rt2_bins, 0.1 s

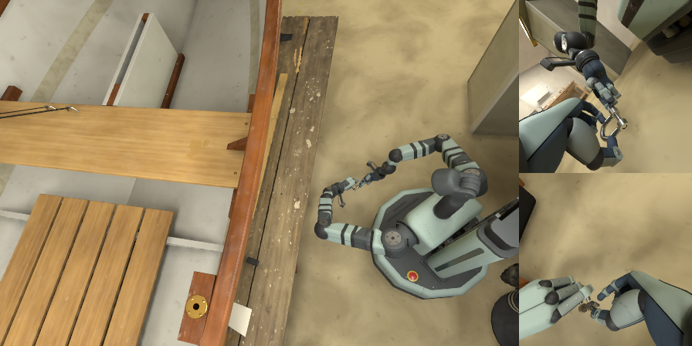R 427 33 130, 1 90 -44, 39 -41 -83, 6, tips 11 26 104, 16 52 105, 6 36 57, -8 35 50. L 457 60 112, 1 -42 -91, 1 91 -42, 13, tips 13 -21 91, 14 -57 92, 6 -37 53, -9 -36 46. Camera 6 592 1917, 43 -8 -90, -55 -81 -19

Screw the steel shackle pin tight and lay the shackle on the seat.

0 128 128 128 128 128 128 235 128 128 128 128 128 128 128 128 129 128 128 129 128 128 128 128 128 128 255 128 128 128 128 128 128 128 128 128 128 128 128
